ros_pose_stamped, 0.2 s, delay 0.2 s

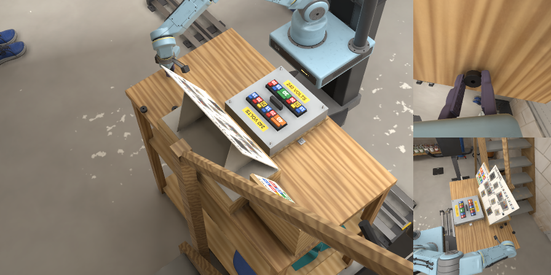R 676 -131 15, 1 -1 -100, 86 51 0, 27. Base. Camera 1253 1090 1613, -27 -47 -84, -81 59 -6
pose: {position: {x: 0.6756, y: -0.1309, z: 0.0154}, orientation: {x: 0.495, y: 0.869, z: -0.002, w: 0.006}}
gripper: {position: 0.0266}
base: {forward: 0.0000, left: 0.0000, turn_left: 0.000}

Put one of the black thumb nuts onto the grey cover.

pose: {position: {x: 0.6636, y: -0.1342, z: 0.0283}, orientation: {x: 0.495, y: 0.869, z: -0.002, w: 0.005}}
gripper: {position: 0.0000}
base: {forward: 0.0000, left: 0.0001, turn_left: 0.000}
